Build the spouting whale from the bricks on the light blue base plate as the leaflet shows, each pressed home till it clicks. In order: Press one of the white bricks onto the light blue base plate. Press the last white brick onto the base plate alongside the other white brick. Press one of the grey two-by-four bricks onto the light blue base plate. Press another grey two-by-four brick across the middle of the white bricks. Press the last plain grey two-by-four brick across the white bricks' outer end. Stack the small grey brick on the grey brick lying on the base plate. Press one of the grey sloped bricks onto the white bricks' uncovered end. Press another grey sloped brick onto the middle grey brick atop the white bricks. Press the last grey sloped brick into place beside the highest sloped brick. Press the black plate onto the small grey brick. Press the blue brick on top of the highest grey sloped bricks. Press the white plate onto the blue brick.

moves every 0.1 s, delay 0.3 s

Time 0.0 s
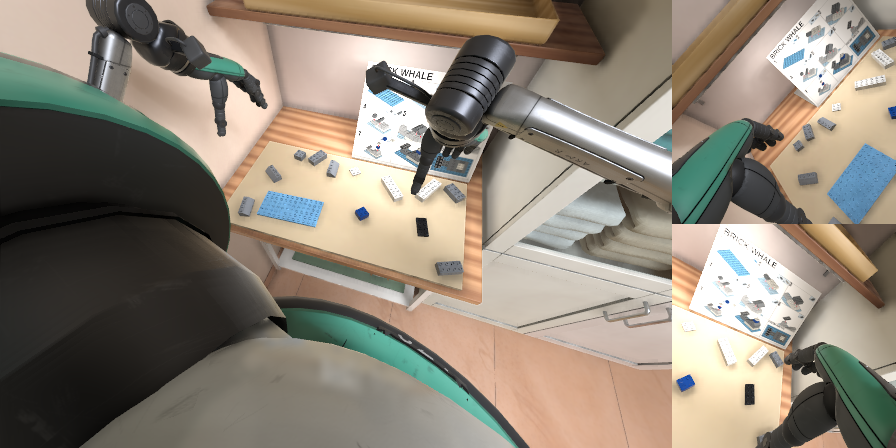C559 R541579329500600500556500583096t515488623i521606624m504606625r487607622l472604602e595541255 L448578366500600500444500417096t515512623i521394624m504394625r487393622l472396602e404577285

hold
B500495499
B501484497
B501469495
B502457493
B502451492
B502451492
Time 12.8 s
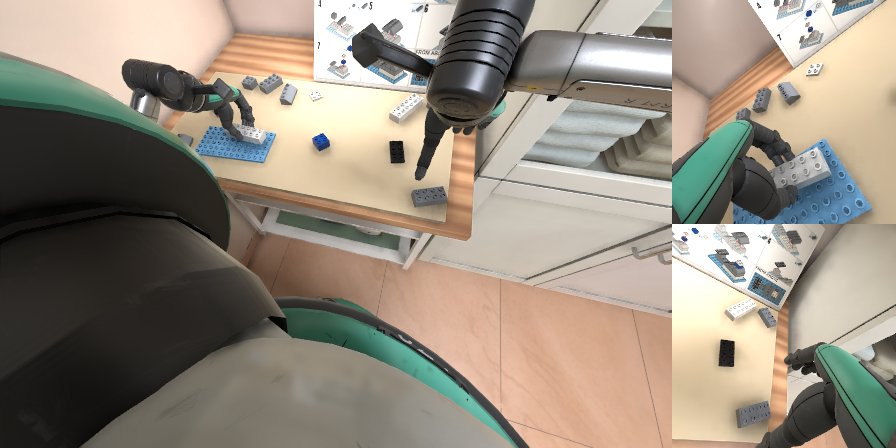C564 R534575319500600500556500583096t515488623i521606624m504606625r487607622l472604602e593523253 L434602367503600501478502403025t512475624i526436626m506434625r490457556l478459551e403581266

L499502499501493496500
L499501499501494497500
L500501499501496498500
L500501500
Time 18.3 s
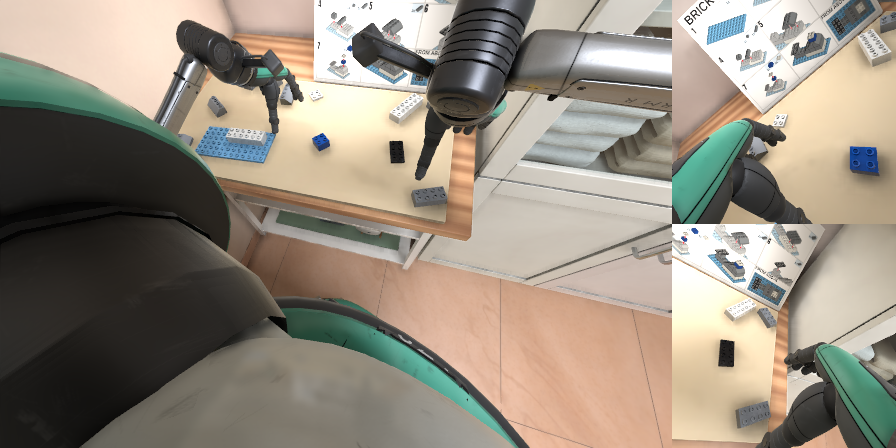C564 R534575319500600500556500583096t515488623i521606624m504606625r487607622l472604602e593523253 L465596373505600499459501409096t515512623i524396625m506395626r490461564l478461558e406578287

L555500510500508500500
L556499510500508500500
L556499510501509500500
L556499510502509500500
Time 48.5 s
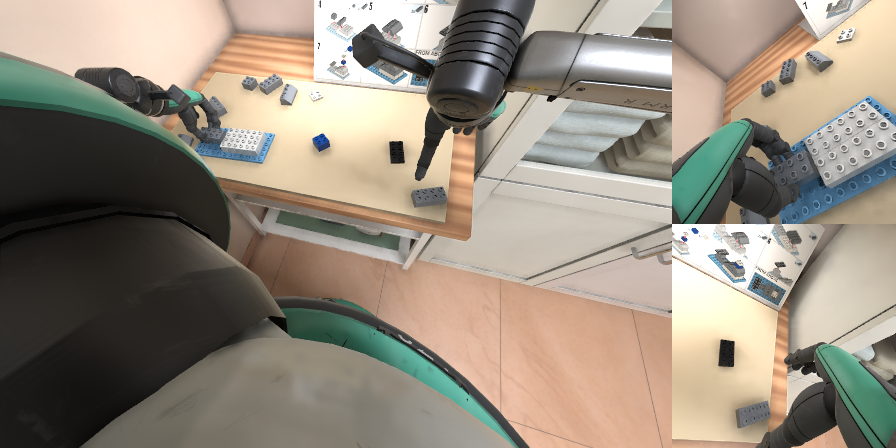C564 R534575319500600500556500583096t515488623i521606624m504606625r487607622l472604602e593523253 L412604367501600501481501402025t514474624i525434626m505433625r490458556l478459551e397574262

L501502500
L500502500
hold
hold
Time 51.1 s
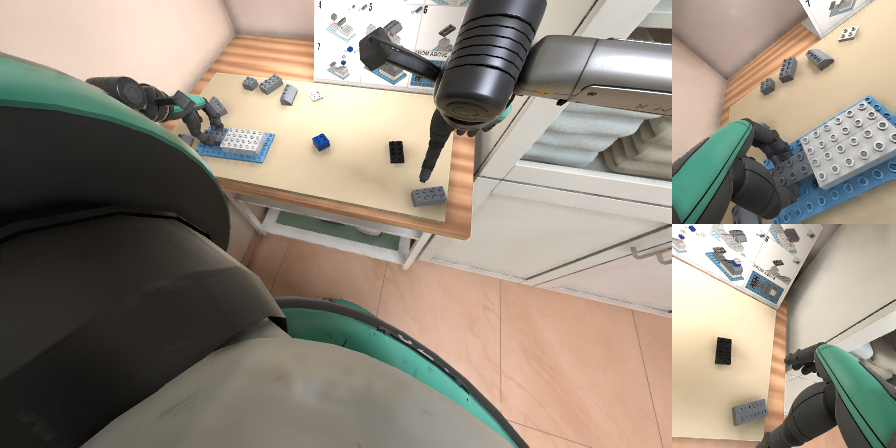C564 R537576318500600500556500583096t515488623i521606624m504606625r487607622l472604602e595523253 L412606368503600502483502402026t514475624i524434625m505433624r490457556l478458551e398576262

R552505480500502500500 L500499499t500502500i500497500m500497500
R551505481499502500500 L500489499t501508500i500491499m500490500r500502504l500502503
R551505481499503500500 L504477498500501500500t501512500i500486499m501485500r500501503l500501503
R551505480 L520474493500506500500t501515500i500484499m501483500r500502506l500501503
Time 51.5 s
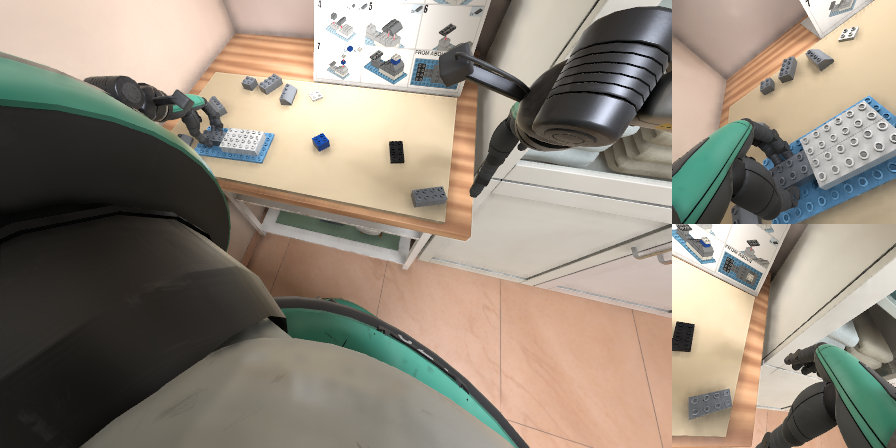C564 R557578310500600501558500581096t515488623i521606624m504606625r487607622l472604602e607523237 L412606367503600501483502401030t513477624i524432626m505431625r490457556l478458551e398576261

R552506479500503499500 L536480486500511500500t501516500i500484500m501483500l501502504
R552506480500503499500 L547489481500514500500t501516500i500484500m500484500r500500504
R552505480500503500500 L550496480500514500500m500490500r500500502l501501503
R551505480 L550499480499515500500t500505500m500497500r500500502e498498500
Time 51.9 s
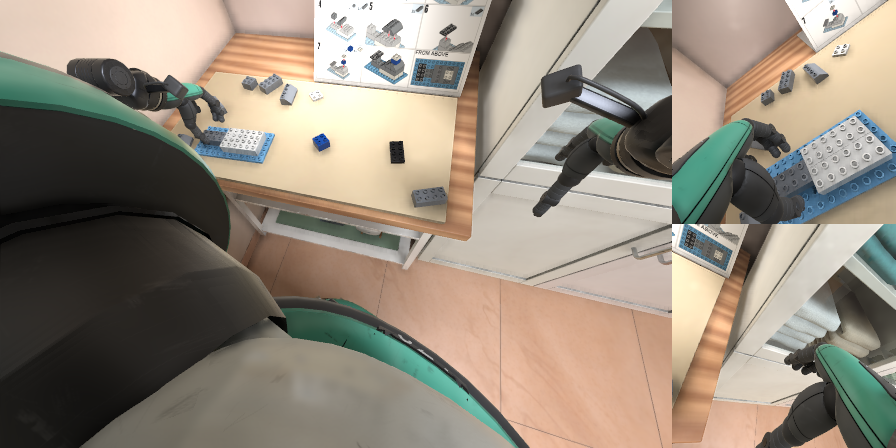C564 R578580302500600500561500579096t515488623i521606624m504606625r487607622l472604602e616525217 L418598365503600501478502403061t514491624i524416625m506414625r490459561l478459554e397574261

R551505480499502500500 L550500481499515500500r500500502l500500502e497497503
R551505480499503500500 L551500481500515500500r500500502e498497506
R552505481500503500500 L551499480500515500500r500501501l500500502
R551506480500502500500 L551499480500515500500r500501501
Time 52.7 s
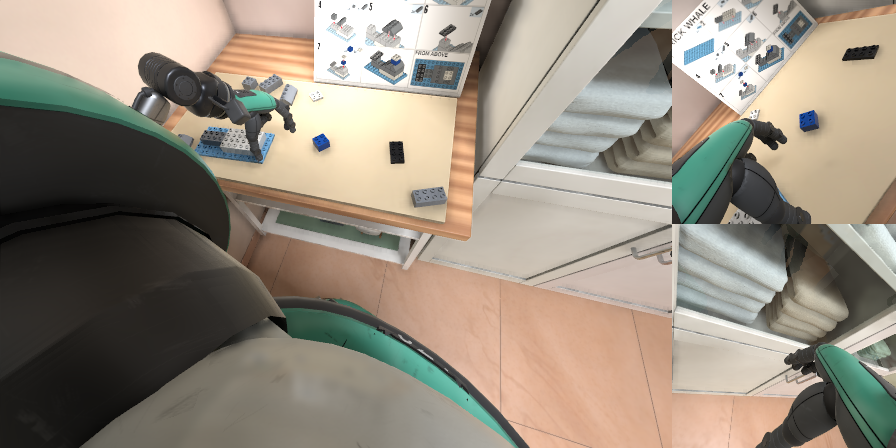C564 R622584286499600500566500575096t515488623i521606624m504606625r487607622l472604602e616528184 L460596348501600500439501421086t515504624i524403625m506402625r490460566l478461560e396573265

R523502491 L551499481500515499500
R512501495 L551499480500515499500
L551500480500515500500
L550500481500515500500
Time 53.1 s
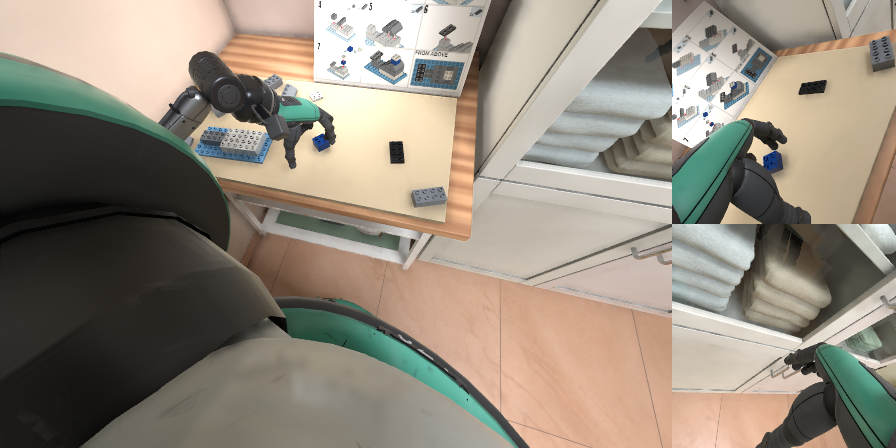C564 R638586280500600500569500573096t515488623i521606624m504606625r487607622l472604602e614528177 L481596340501600500423501436086t515504624i524403625m506402625r490460566l478461560e396571275

L550499482500515500500
L551499481500515499500
L552499481500515499500
R500500500 L552499481500515499500
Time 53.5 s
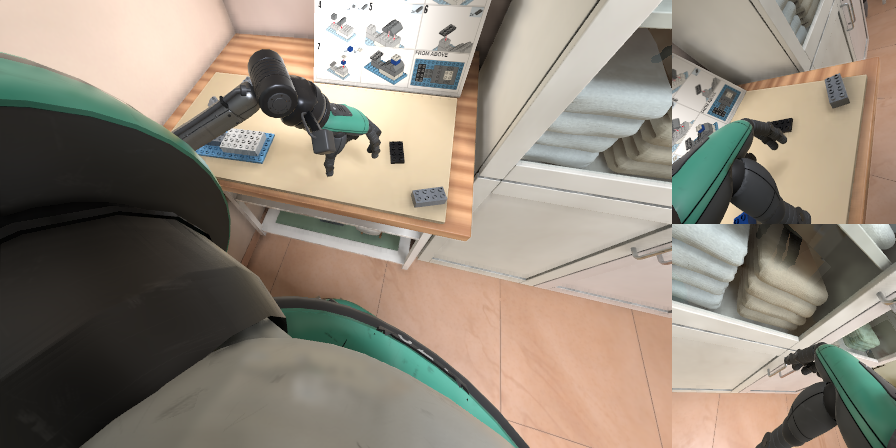C564 R640586279500600500569500573096t515488623i521606624m504606625r487607622l472604602e614528176 L502596332500600500411500454086t515504624i524403625m506402625r490460566l478461560e401568293

L551500481500514499500
L547504482500513499500
L541508484500512499500
L528512489500508500500
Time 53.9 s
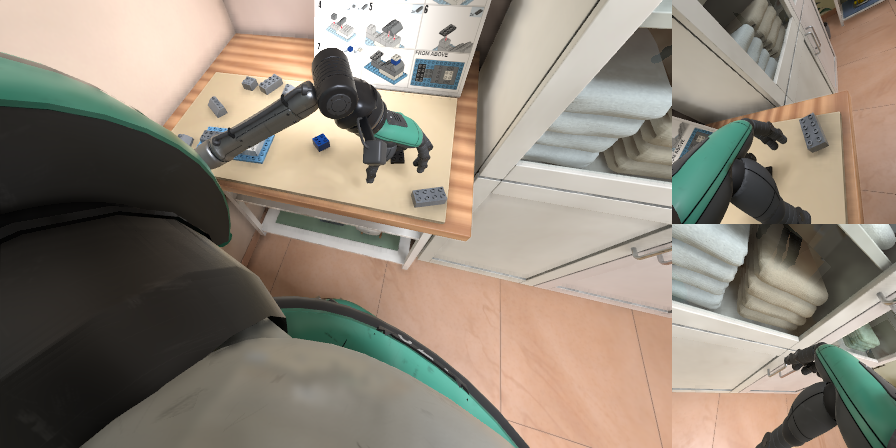C564 R640586279500600500569500573096t515488623i521606624m504606625r487607622l472604602e614528176 L524596324500600500403500474086t515504624i524403625m506402625r490460566l478461560e419575305

L515514494500505499500
L506510498500502499500
hold
hold
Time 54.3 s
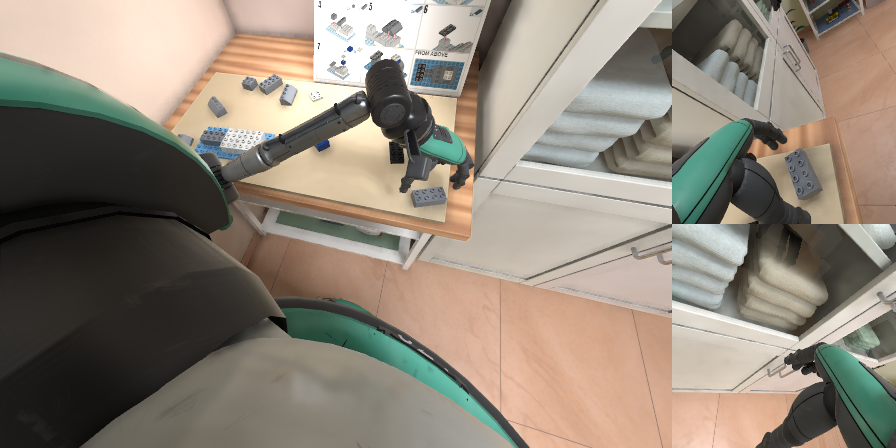C564 R640586279500600500569500573096t515488623i521606624m504606625r487607622l472604602e614528176 L538601318499600500401499489086t515504624i524403625m506402625r490460566l478461560e436581308

hold
L500505500t500495500i500507500m500505500
L501510501500499500500
L501514501t500495500i500506500m500505500
L501514500t500495500i500507500m500505500
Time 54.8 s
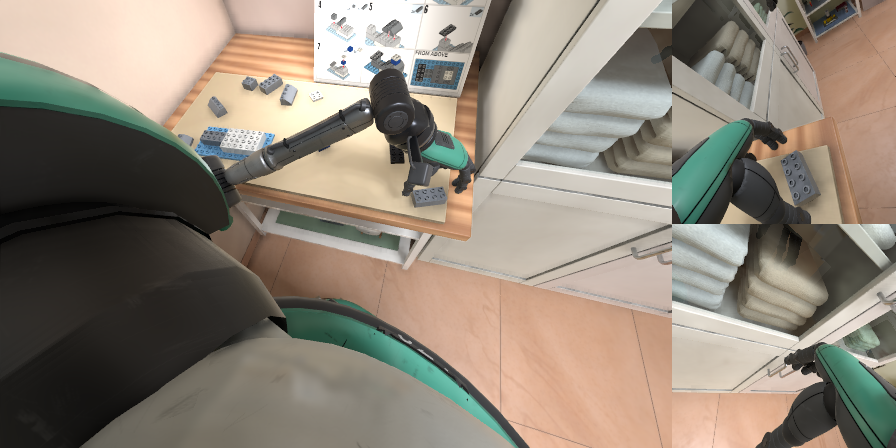C564 R640586279500600500569500573096t515488623i521606624m504606625r487607622l472604602e614528176 L539602318500600500401500490086t515504624i524403625m506402625r490460566l478461560e436582308

L500510500t500495500i500507500m500505500
L500503500t500495500i500506500m500505500
Lt500495500i500506500m500505500
Lt500496500i500506500m500505500
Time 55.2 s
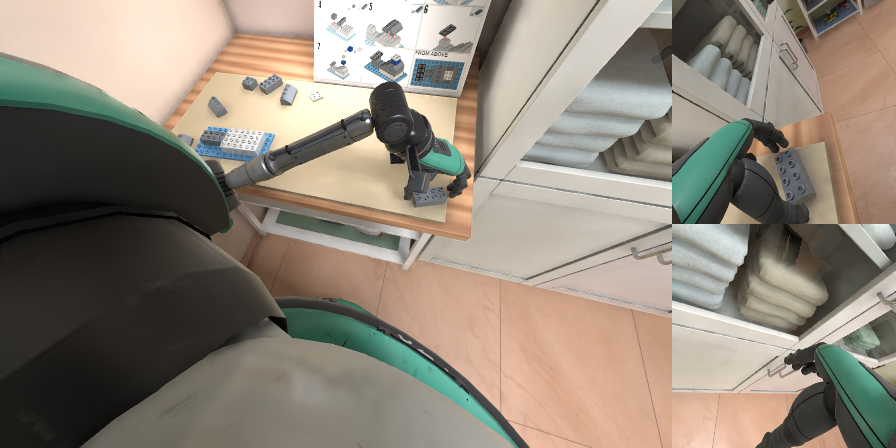C564 R640586279500600500569500573096t515488623i521606624m504606625r487607622l472604602e614528176 L540608318500600500401500489072t515497624i524411625m506409625r490460566l478461560e436583306

Lt500501500i500501500m500505500
Lt500501500m500505500
Lm500505500
L500499500t500491500i499504500m500502500
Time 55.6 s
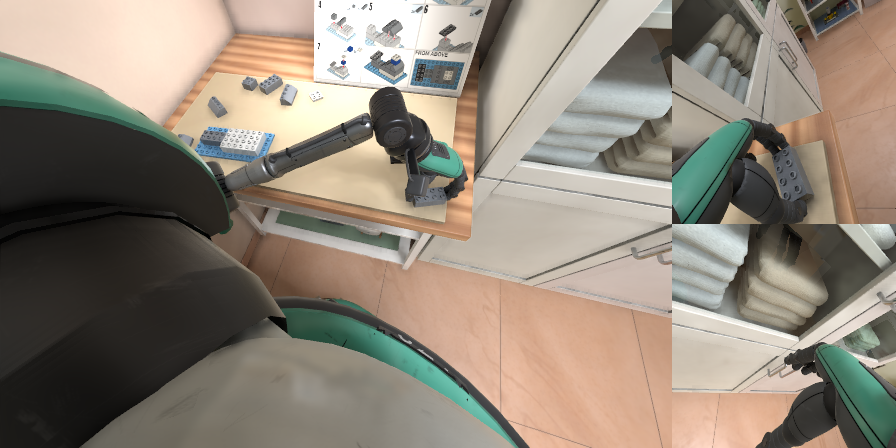C564 R640586279500600500569500573096t515488623i521606624m504606625r487607622l472604602e614528176 L540609318500600500401500489062t515493624i524418625m506415625r490460566l478461560e436583306

L500496500t501473497i499512499m500509498r500500498l501500498
L500491500t503458492i498519498m500517496r500500497
L500486500t504456489i498522496m500520494r500500497l501500497
L500484500t504455488i498524495m499523493r500500497l501500497
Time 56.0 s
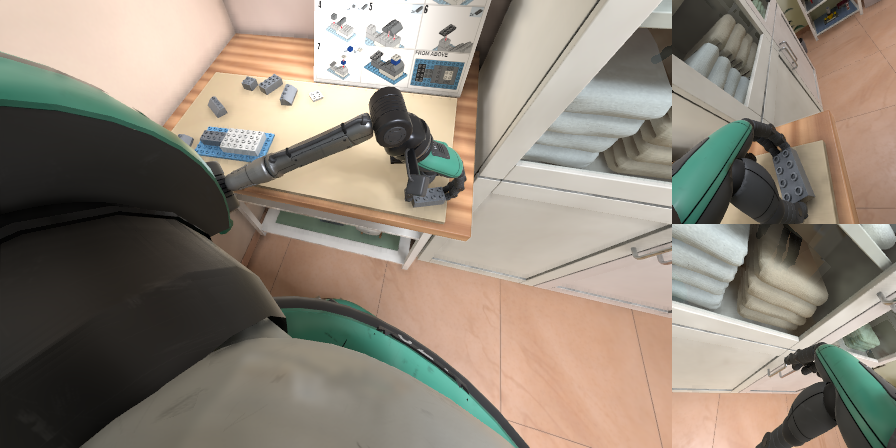C564 R640586279500600500569500573096t515488623i521606624m504606625r487607622l472604602e614528176 L540608318500600500401500489061t515495624i524418625m506419625r490460566l478461560e436583306

L500489500i498525495r500500497
Lr500500497l500500498
Lr500500497l500500498
L499500499
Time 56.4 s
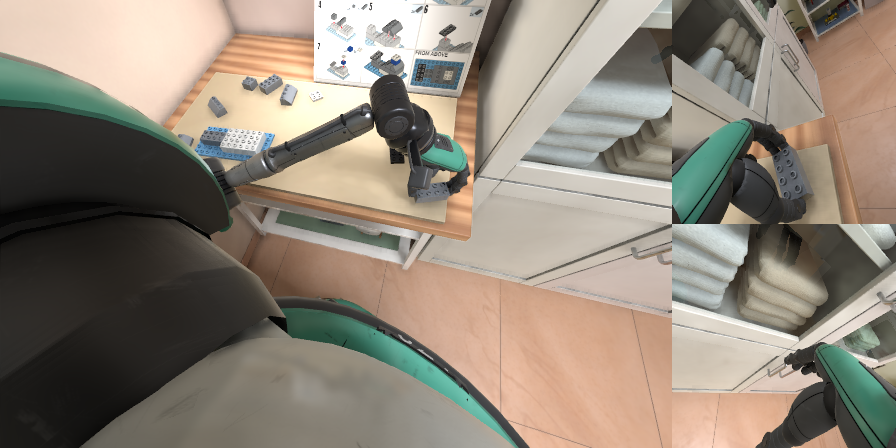C564 R640586279500600500569500573096t515488623i521606624m504606625r487607622l472604602e614528176 L540604318500600500401500489057t515491624i524419625m507418625r490460563l479461557e437582307

Li498524495r500499497l500499498
L499498500
L494489503500498500500
L487480506500496500500r499499499l500499499
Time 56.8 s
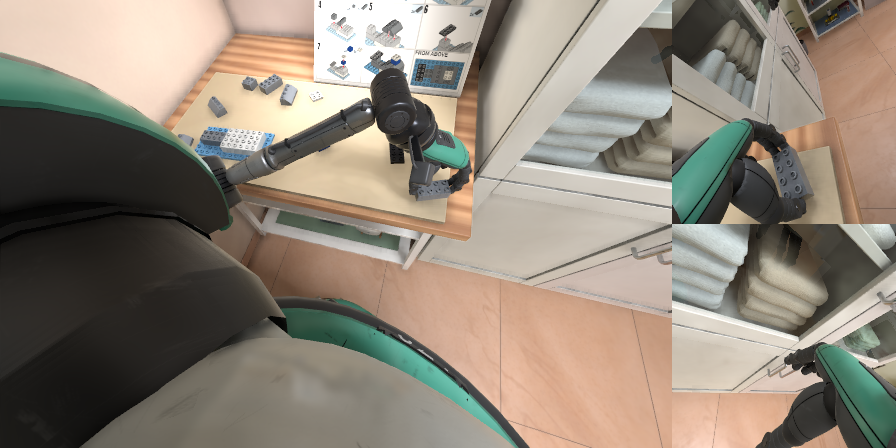C564 R640586279500600500569500573096t515488623i521606624m504606625r487607622l472604602e614528176 L540602318500600500401500489057t515491625i524419625m506419625r490460559l479461554e437582308

L473480511500491500500
L459485516499487500500e464490495
L451491520499484500500r500499499l500499499e455487489
L450496521499483500500
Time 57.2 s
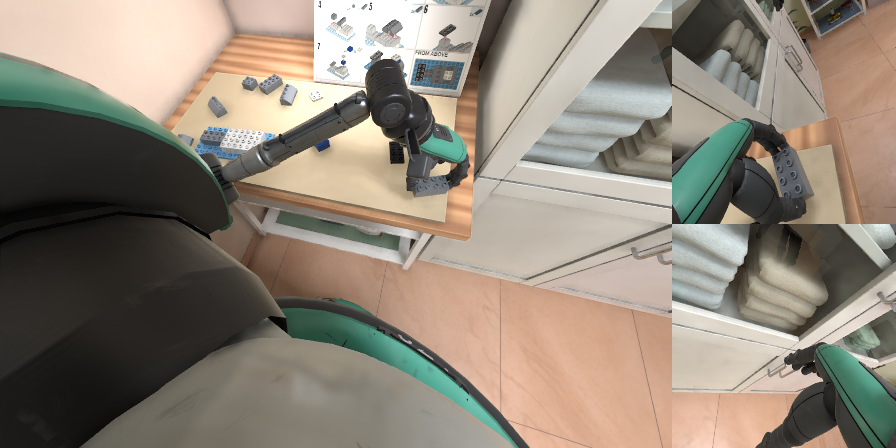C564 R640586279500600500569500573096t515488623i521606624m504606625r487607622l472604602e614528176 L537598319500600500401500486057t515491625i524419625m506419625r490459557l479460552e435580309

L450499521500483500500
L450500520500483501500
L450500520499484501500e459480473
L450500521499484500500e468490466
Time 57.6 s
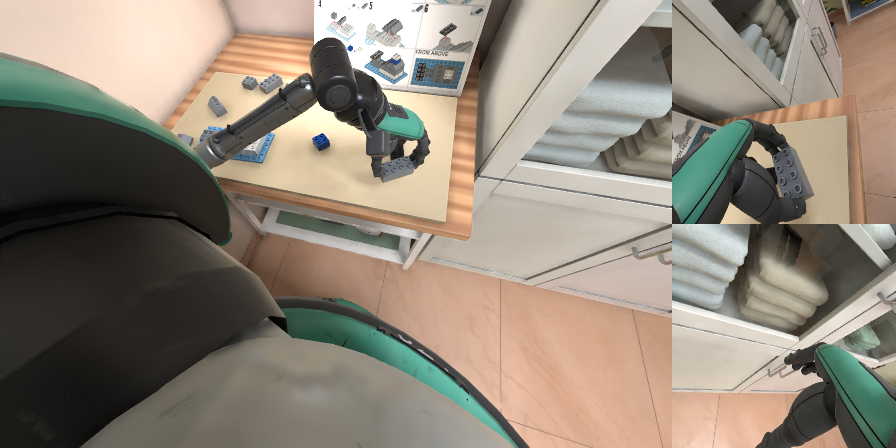C564 R640586279500600500569500573096t515488623i521606624m504606625r487607622l472604602e614528176 L519594327501600499406501465057t515491625i524419625m506419625r490458556l478458551e418575305

L450501521500483500500e477500461
L450501521500483501500
L449500521500483501500
L449501521500483500500
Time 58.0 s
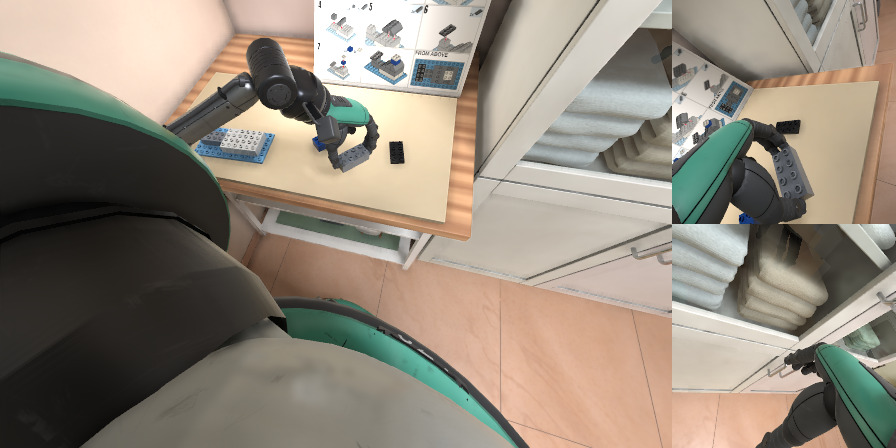C564 R640586279500600500569500573096t515488623i521606624m504606625r487607622l472604602e614528176 L498594336502600499417501444057t515491625i524419625m506419625r490458556l478458551e400567293

L449501521499483500500
L449501521499483501500
L449501522500483501500
L449501521500483500500
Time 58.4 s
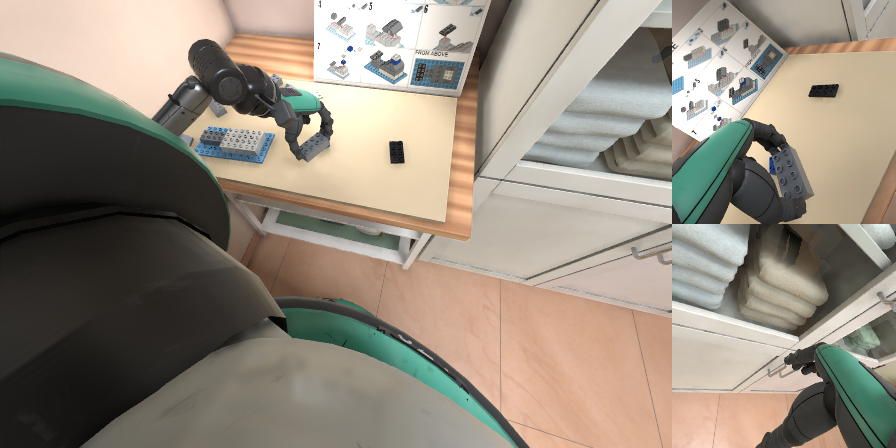C564 R640586279500600500569500573096t515488623i521606624m504606625r487607622l472604602e614528176 L477594344503600499433501426057t515491625i524419625m506419625r490458556l478458551e395570277

L449501521500483500500
L450501521500483500500
L453503519500484500500
L460506516499486500500
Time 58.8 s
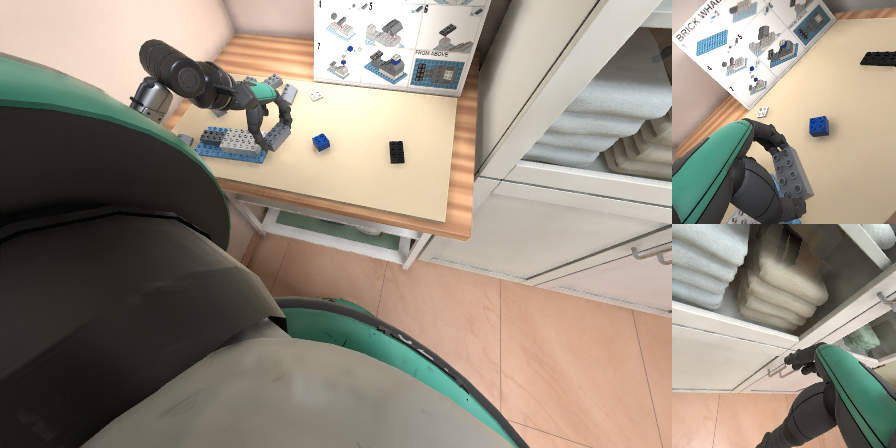C564 R640586279500600500569500573096t515488623i521606624m504606625r487607622l472604602e614528176 L456594353503600499453501412057t515491625i524419625m506419625r490458556l478458551e396573267

L472510512500490501500
L483512508500494501500
L492509503
hold
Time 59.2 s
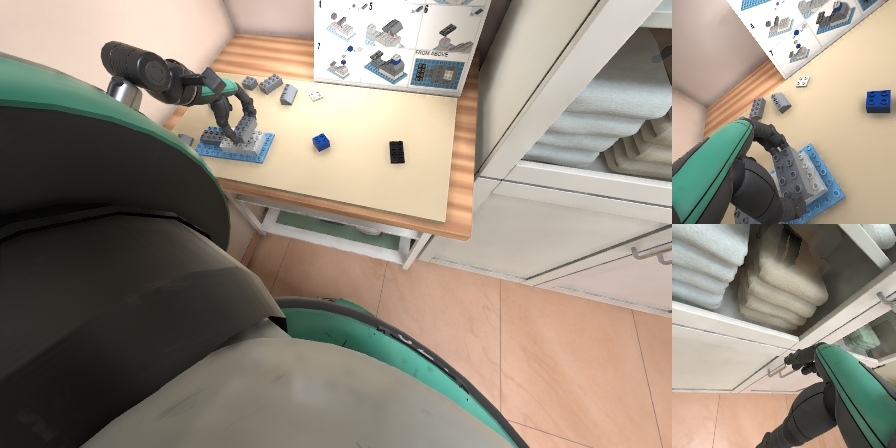C564 R640586279500600500569500573096t515488623i521606624m504606625r487607622l472604602e614528176 L436595360504600499474500403057t515491625i524419625m506419625r490458556l478458551e397574264

hold
hold
hold
L501502500
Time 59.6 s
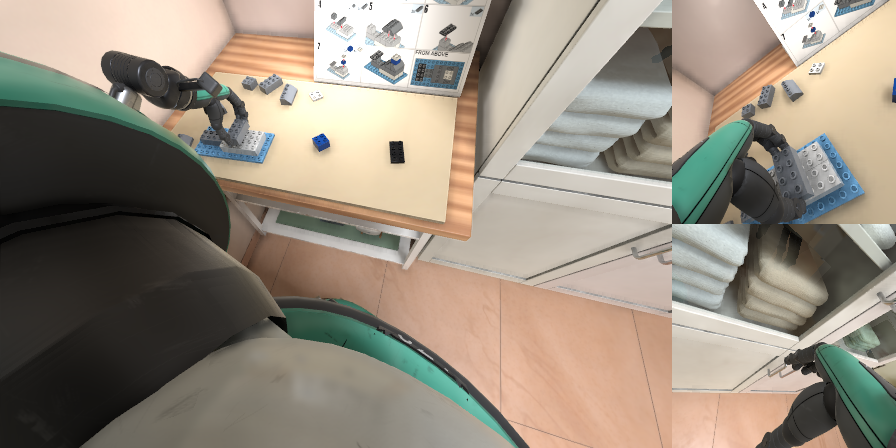C564 R640586279500600500569500573096t515488623i521606624m504606625r487607622l472604602e614528176 L431598363503600499479500402057t515491625i524419625m506419625r490458556l478458551e397575263

L501504501501500501500
L500505501
L500504500
L500504500500499500500
L500504500
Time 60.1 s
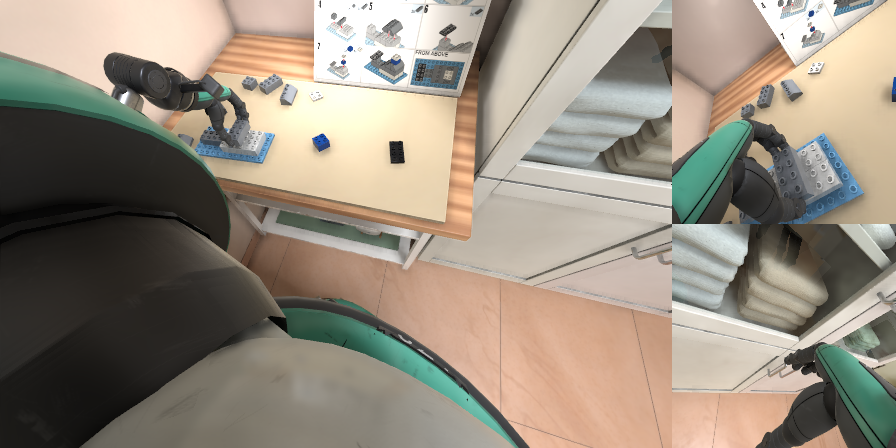C564 R640586279500600500569500573096t515488623i521606624m504606625r487607622l472604602e614528176 L432599363503600500479500402057t515491625i524419625m506419625r490458556l478458551e397575263

hold
hold
L500504500
L500507500
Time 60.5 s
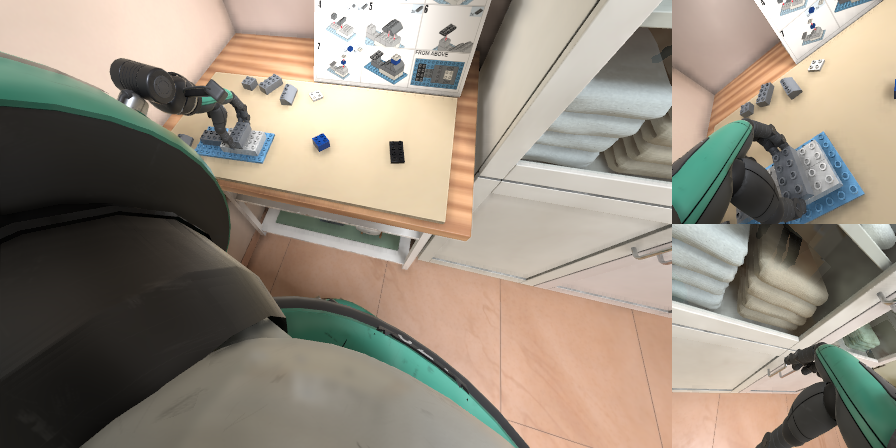C564 R640586279500600500569500573096t515488623i521606624m504606625r487607622l472604602e614528176 L432601363502600500480501402057t515491624i524419625m506419625r490458556l478458551e397575263

L500510500
L500513500
L500516500
L500516499
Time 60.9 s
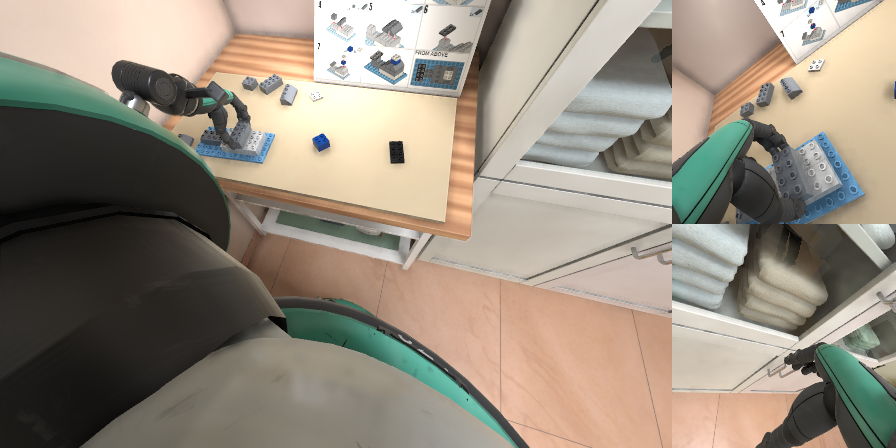C564 R640586279500600500569500573096t515488623i521606624m504606625r487607622l472604602e614528176 L432601363502600501480501402057t514491624i524420625m506419625r490458556l478458551e398576263

hold
hold
L499509499t503465494i499517498m500516497r500499500
L499504499t501488500i500506500m500506500e498498498
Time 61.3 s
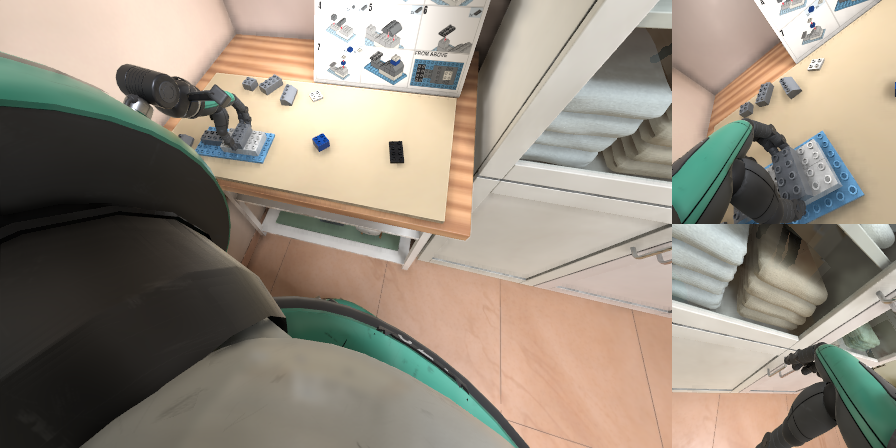C564 R640586279500600500569500573096t515488623i521606624m504606625r487607622l472604602e614528177 L432602364502600502480502402057t514492624i524420625m506419624r490458556l478458551e398576263

L500503500t500501500i500499500m499500500r500501500
L500503499t500501500m500499500r500501500
L500502499t500501500i500498500m500498500
L499500499t500501500i500498500m500498500
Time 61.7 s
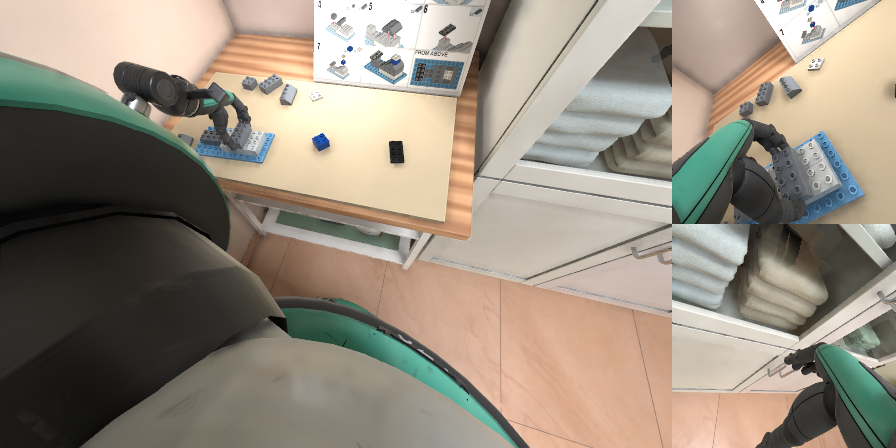C564 R640586279500600500569500573096t515488623i521606624m504606625r487607622l472604602e614528176 L432602363502600500480501402059t514493624i524419625m506419625r490457556l478458551e397575263

L500490499t500505500i500495500m500495500r500500501l500501501
L500478502500501500500t501507500i500489500m500488500r500502503
L503473517500505500500t501510500i500486500m500485500r500501506l501502505
L506477532500509501500t501506500i500491500m500491500l501501503
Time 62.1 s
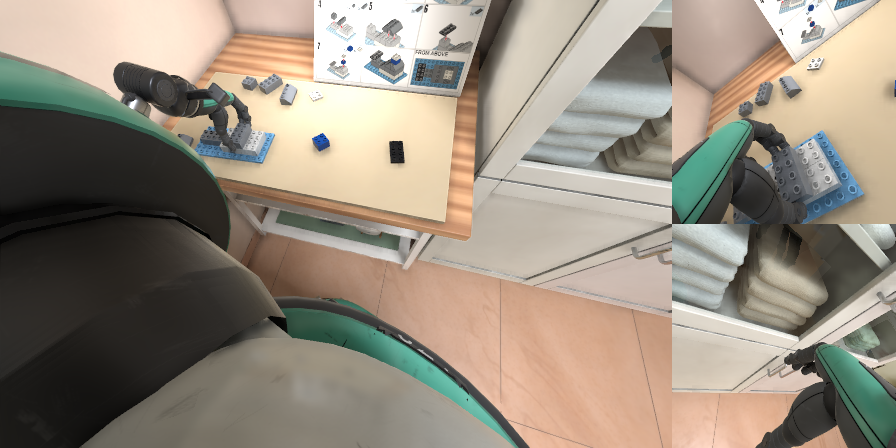C564 R640586279500600500569500573096t515488623i521606624m504606625r487607622l472604602e614528176 L432602363502600500480501402064t514495624i524417625m506416625r490458556l478458551e397575262

L508486544500512501500t500502500r500500503l501502504
L510494549500514500500r500500502l501501503
L510498550500514500500r500500502
L510500550501514500500r500500502l500500502e503469547
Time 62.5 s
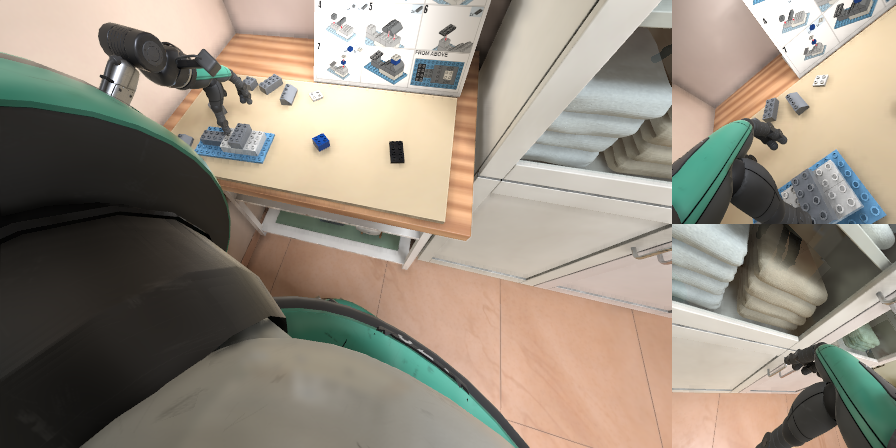C564 R640586279500600500569500573096t515488623i521606624m504606625r487607622l472604602e614528176 L433592372501600500471500404087t515505624i524403625m506402625r490459562l478460555e395571272

L510501548501513500500r500500502
L509501545501512500500r500500502l500500501
L507502540502511500500l500500501
L505504535502509500500
